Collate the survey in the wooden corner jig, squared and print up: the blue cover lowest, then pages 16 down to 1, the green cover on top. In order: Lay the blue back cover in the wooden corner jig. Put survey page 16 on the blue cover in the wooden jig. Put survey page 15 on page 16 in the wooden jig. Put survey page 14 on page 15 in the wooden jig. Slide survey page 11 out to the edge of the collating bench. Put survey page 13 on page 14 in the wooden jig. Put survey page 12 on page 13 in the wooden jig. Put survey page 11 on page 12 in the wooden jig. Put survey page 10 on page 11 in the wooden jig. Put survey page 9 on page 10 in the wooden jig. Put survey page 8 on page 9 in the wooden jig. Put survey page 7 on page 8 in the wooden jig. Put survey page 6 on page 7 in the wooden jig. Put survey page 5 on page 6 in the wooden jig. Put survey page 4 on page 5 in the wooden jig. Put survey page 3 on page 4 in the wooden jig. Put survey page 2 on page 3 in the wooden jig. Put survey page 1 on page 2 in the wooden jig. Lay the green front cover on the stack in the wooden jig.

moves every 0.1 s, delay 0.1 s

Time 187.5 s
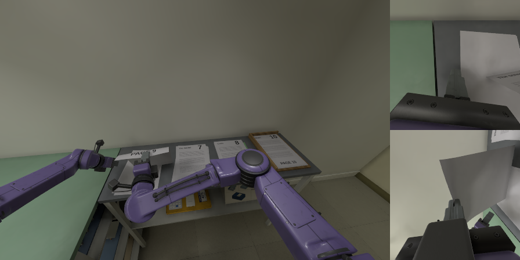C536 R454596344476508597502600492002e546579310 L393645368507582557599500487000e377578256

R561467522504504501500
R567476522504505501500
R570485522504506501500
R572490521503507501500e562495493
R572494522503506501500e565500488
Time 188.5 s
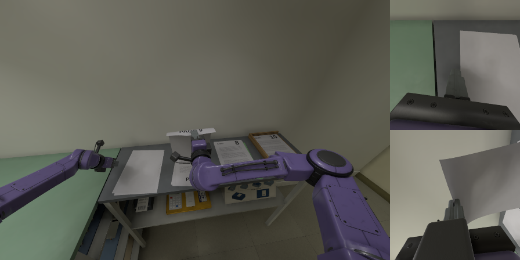C536 R505583361485499599500600501002e594575305 L393645368507582557599500487000e377578256

R569499524504498500500
R569500524504497500500
R569500524503496501500
R568501524503495501500
R568501525503494501500
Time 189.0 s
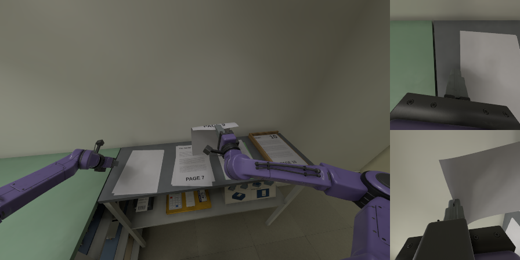C536 R531582370481494598499600506002e617577287 L393645368507582557599500487000e377578256

R568501525503494500500
R568501526503494500500
R568502525503495500500
R568502525502496501500
R569502525502497501500
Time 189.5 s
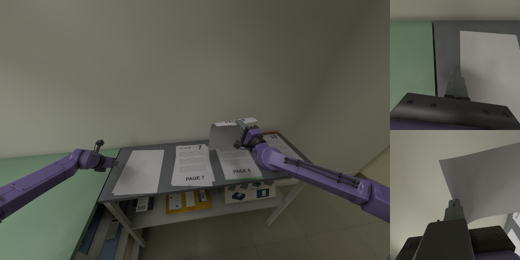C536 R558583380474490596498599510002e629578269 L393645368507582557599500487000e377578256

R570502525502499501500
R570502524502500500500
R570502524502501500500
R571501524501502500500
R571501524501504501500
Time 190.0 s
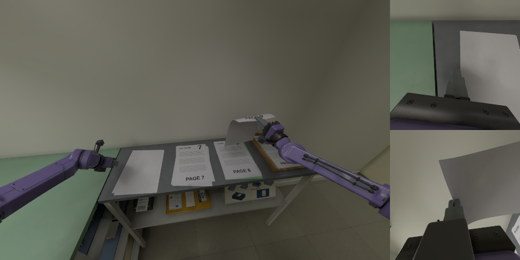C536 R585583390473486595497599513002e632578261 L393645368507582557599500487000e377578256

R572501523501506501500
R572501523501507501500
R572501523501507500500
R572500523501507500500
R573501523501507500500
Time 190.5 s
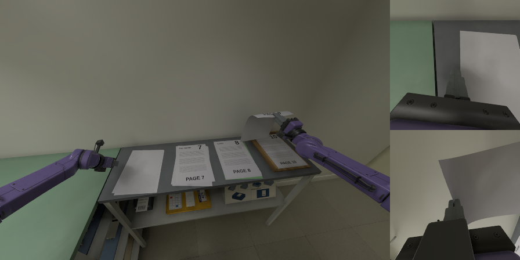C536 R612583399480485597498599515002e632578263 L393645368507582557599500487000e377578256

R572500524501506501500
R569502523500505501500
R559513513498503500500
R547526499496500499500
R532537478494499499500e504508490
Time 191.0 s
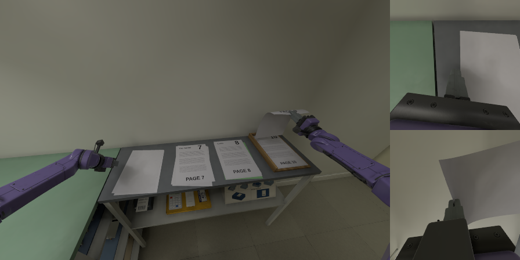C536 R639586407486485598498599515002e628577272 L393645368507582557599500487000e377578256

R521541460494499499500
R514543448493499499500
R510542443494498499500
R507546443493498499500
R506550446493498499500e511499461
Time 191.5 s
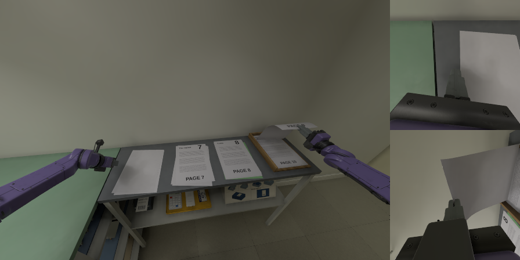C536 R647601391485494599499600506002e632579262 L393644368507582557599500487000e377578256

R505555450493499499500e507499469
R505558454494499499500e504499478
R505562458494499499500e503500488
R504565462495499499500
R504567466495500499500
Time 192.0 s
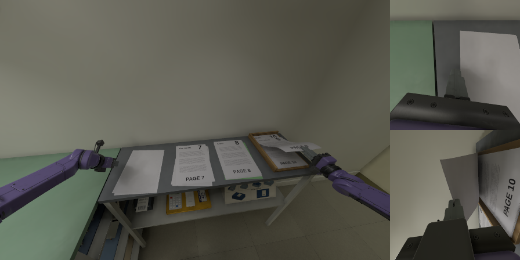C536 R649624372484503599501600498002e635580250 L393645368507582557599500487000e377578256

R504566470496500499500
R504556476
R502542483
R501526489
hold
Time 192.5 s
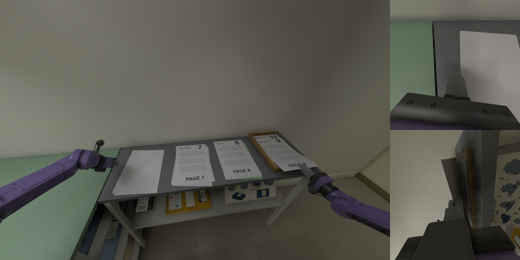C536 R650646362483506598501600494002e634582254 L393645368507582557599500487000e377578256

hold
hold
hold
hold
R497500510
R495500520
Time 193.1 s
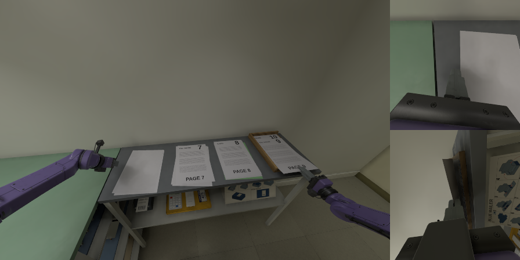C536 R650648361484507598502600493002e634583256 L393645368507582557599500487000e377578256

R492500529
R491500532
R491500527
R492500520
R494500513
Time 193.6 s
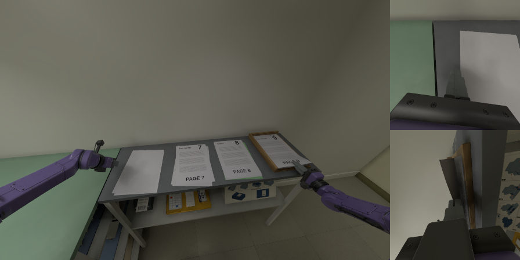C536 R647648371483507598502600493002e631585262 L393645368507582557599500487000e377578256

R496500508
R498500505
R500500503500500500511
hold
hold
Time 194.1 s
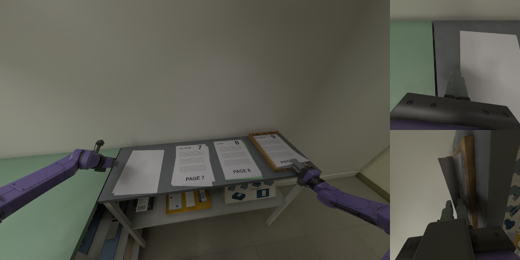C536 R646648375484507598502600493013e630586265 L393645368507582557599500487000e377578256

hold
R500500499
R501500496
R501500492
R502500489
R501500488
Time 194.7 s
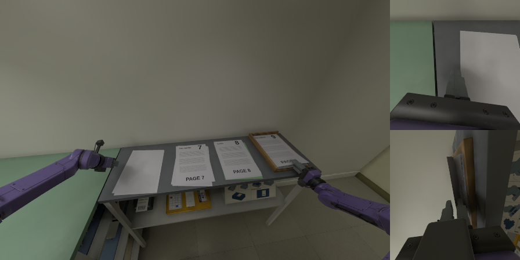C536 R647648373484507598502600493013e631586265 L393645368507582557599500487000e377578256

R501500487
R502500486
R502500481
R503499477
R502499481
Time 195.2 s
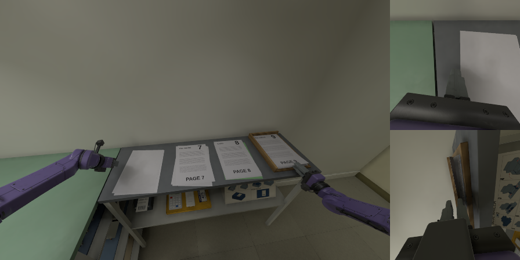C536 R647648367484507598502600493013e632584260 L393645368507582557599500487000e377578256

R502499488
hold
hold
hold
hold
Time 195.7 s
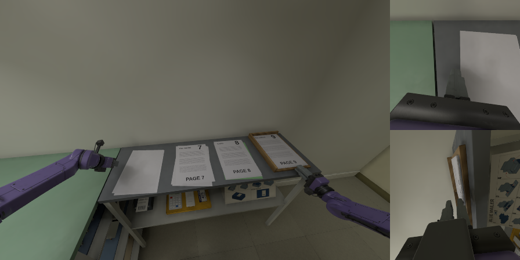C536 R648648364484507598502600493013e633583257 L393645368507582557599500487000e377578256

R491499484499502501500 L521498497502502500500
R481499469499503501506 L543496494504504500500
R465499463498505501500 L561494492505506499500
R453500465497506501512 L569493491506506499500
R443502471495506501500e504490467 L571494490506506499500
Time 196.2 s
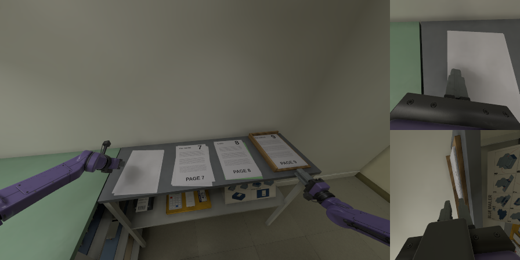C536 R642648356488508599500600492030e635581249 L405644366510580559599500483000e377577256

R439504475493506500514e502490473 L572495491506507499500
R437508477488504498500 L572495492505507498500
R438512478484502496517 L572495492505507498500
R439519480481498496500 L573495491506507498500e512506519
R440527483479495497517 L573495491506507498500e514507521
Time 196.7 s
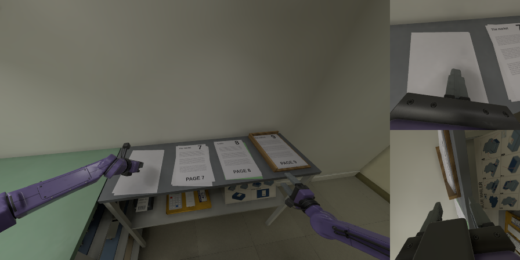C536 R619651346495521598501598479062e636578238 L433642363516575564597500475000e379577260

R441532493480493498500 L572496491506507498500e516509522
R444533505482493499512 L572496493506507498500
R452528524487494500500 L572498493506507498500
R461521538 L573499493506507498500
R472512541496498500500 L573499493506506497500
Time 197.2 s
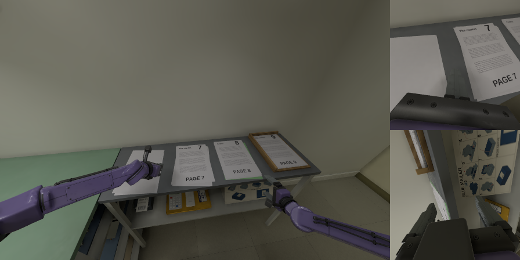C536 R598662347489543589506590457091e636579245 L461641360524569568594501466000e386580269

R480506535 L573499493506506497500
R488503522 L573500493506507497500
L573500493505507497500
L573501494505507497500
L573501494505507497500
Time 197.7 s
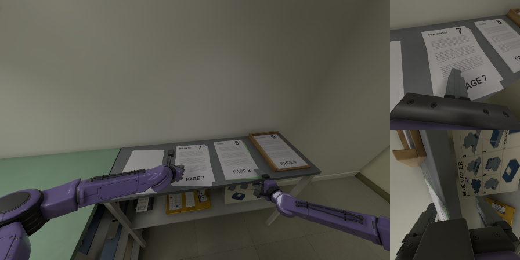C536 R591665358488545588507589455091e633583258 L489641357532563570591500458000e398584280

L573502494506507497500
L573503495506507497500
L573504495506507497500e551520517
L572504495506507497500e553520514
L572505495505507497500e553521510
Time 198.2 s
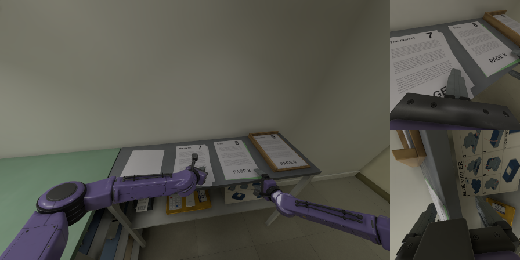C536 R591665358488546588506589455091e633583258 L518642355541557571587500450000e416589289

L572505496505507497500e556519507
L572506497505507496500
L572508497505506496500
R500500500 L572510497506506496500
L568512498505506497500
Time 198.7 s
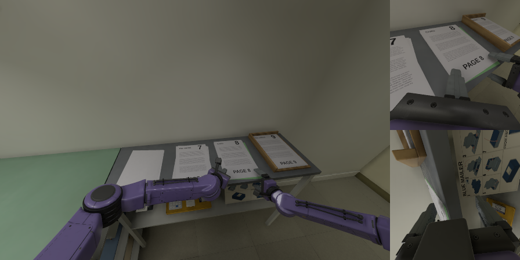C536 R591665358488545588506589455091e633583258 L546644354550550571582500443000e438597292

L553515499504505497500
L535516501
L517513502502502499500
hold
L501504501
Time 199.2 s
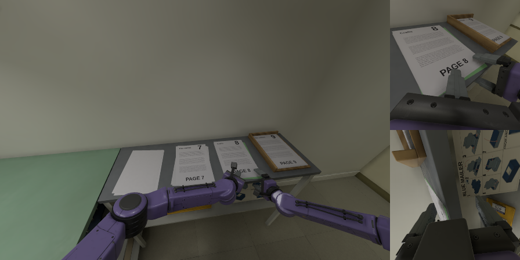C536 R591665358488545588506589455091e633583258 L563649354555546570579500438000e456603288

hold
hold
hold
R502504500 L500505500
R504508500 L500511500
R504510500 L501516499
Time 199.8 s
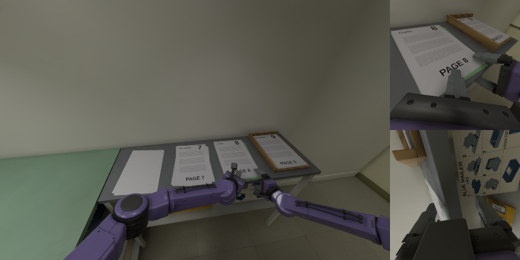C536 R591665358488545588506589455091e633583259 L563650354555545570579500438000e457604287

R503510500 L501518499
L500514500
R502503500 L499508500
R507503502
R513502504
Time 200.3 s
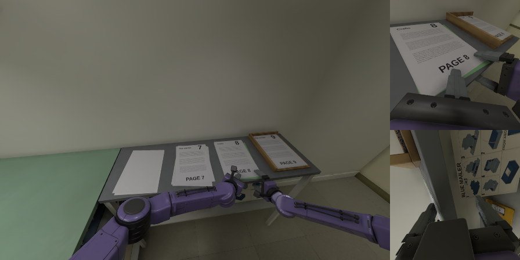C536 R593667359488545589506589456092e633584261 L564654355555544570578501438000e459607287

R520502505
R522502505
hold
L499506501
R504499502 L499499501
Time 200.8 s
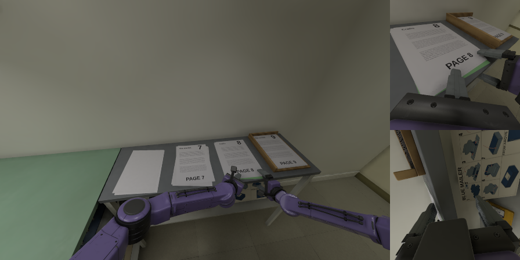C536 R598667360488545589507589456091e633583259 L564654355556544571578501438000e459607287

R500495502 L498491503
R489495501 L489488517
R475495499 L478487532
R464497497 L468491544499499500500
R459499497 L464495550499499500500
